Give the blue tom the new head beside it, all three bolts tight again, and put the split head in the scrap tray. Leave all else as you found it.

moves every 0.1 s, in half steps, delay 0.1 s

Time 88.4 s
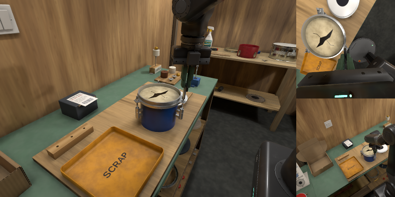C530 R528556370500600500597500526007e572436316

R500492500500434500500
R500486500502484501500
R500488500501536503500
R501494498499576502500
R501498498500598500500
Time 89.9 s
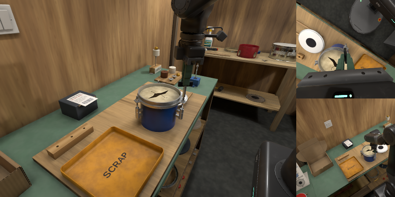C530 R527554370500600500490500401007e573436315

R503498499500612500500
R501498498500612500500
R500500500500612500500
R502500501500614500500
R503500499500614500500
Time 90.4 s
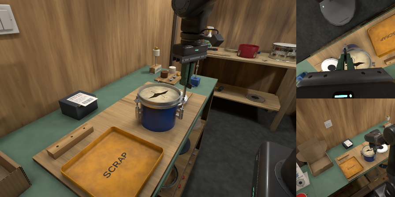C530 R527554371500600500407500462007e573436315

R503498499499612502500
R503498499499612502500
R503498499500612500500
R501500498500608500500
R501502498502588501500
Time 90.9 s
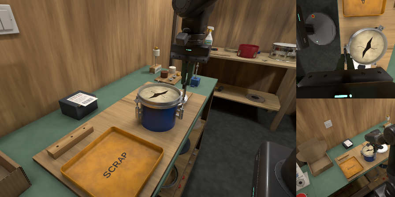C530 R528554371500600500417500556007e573436315

R501504498500562500500
R501508498500534500500
R503510499
R503506499
hold
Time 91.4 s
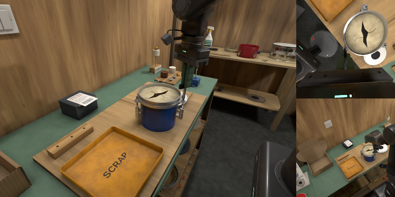C530 R528556370500600500454500589007e572436316

hold
R500500500500450500500
R500500500500402500500
R498500499500386500500
R498498499500384500500
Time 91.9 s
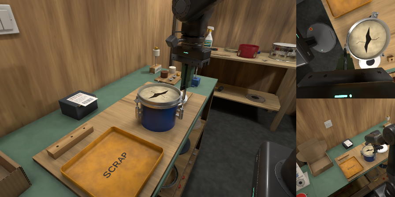C530 R528556370500600500425500566007e572436316

R498498499500384500500
R498498499500386500500
R498498499500384500500
R498498499499384502500
R500498500499384502500
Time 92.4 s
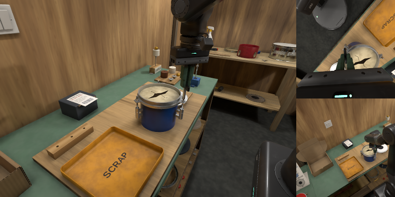C530 R527556370501600500408501462007e571436316

R501498498500384500500
R499498497502384501500
R501498498502384501500
R501498498500384500500
R501498498500384500500
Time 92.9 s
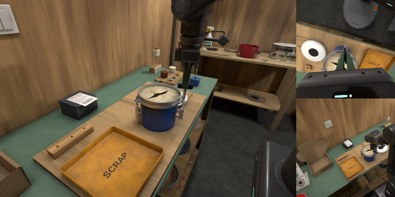C530 R527556370500600500494500400007e572436316

R501500498500384500500
R501500498502386501500
R501500498502386501500
R501498498500384500500
R502498501500384500500
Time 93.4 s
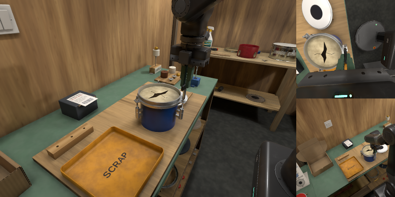C530 R527556370500600500592500460007e572436316

R502498501500384500500
R502500501500384500500
R502498501502392501500
R500492500501434503500
R500486500499484502500
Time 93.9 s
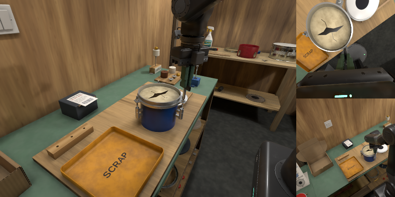C530 R528556370500600500581500559007e572436316

R500488500500536500500
R501494498500574500500
R499498497500596500500
R500498500500608500500
R500498500500612500500
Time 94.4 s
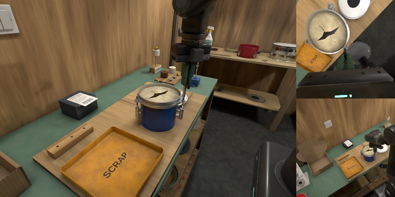C530 R528554370500600500599500517007e573436315

R500500500500614500500
R501500498500612500500
R500498500500612500500
R500498500500612500500
R500500500500612500500
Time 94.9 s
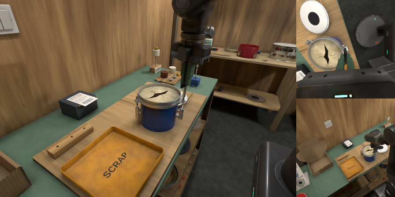C530 R527553370500600500552500415007e573436315

R500500500500614500500
R500498500500614500500
R502498501500612500500
R503500499500612500500
R503500499500612500500
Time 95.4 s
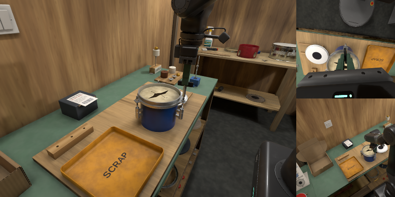C530 R527554370500600500449500414007e573436315

R500498500499612502500
R502498501499614502500
R503500499500614500500
R503500499500612500500
R503498499500612500500
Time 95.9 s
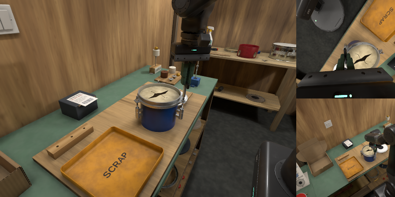C530 R528554371500600500400500494007e573436315

R503498499500614500500
R501500498500608500500
R501502498500588500500
R501504498502562501500
R501508498502532501500
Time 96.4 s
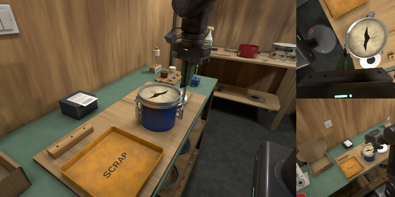C530 R528554370500600500446500584007e573436315

R501510498500510500500
hold
R500502500
hold
hold
hold
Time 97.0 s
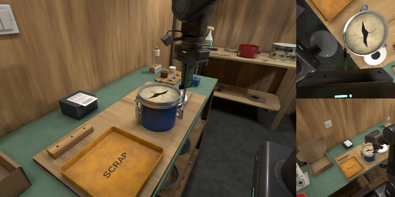C530 R528556370500600500454500589007e572436316

hold
hold
R498500499
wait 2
R500500500499450502500
R498500499499402502500
R498500499501386503500
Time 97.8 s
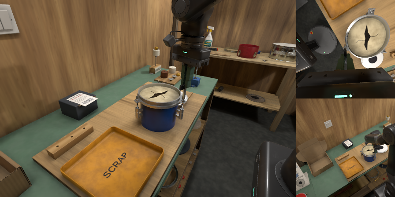C530 R528556370500600500432500574007e572436316

R498498499501384503500
R498498499500384500500
R498498499500384500500
R498500499500384500500
R498500499500384500500
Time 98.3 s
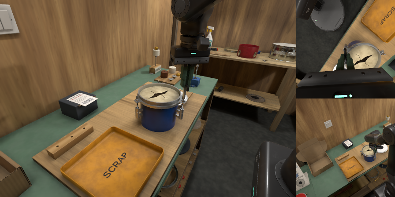C530 R527556370500600500408500462007e571436316

R498498499500384500500
R498498499499384502500
R498500499501384503500
R499500497502384501500
R498498499502384501500
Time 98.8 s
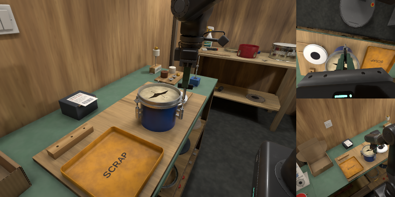C530 R527556370500600500494500400007e571436316

R498498499500384500500
R500498500499384502500
R501498498501384503500
R501498498501384503500
R500498500502384501500
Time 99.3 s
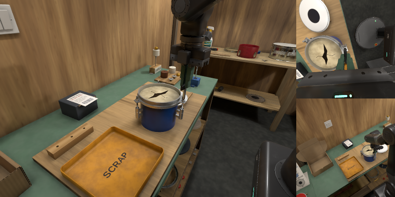C530 R527556370500600500587500451007e572436316

R500498500500384500500
R500498500500384500500
R500498500501386503500
R500498500501394503500
R500492500501434503500
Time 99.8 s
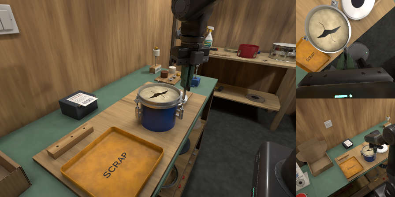C530 R528556370500600500584500554007e572436316

R500486500502482501500
R498488499502534501500
R501494498500576500500
R500498500499598502500
R500498500500608500500
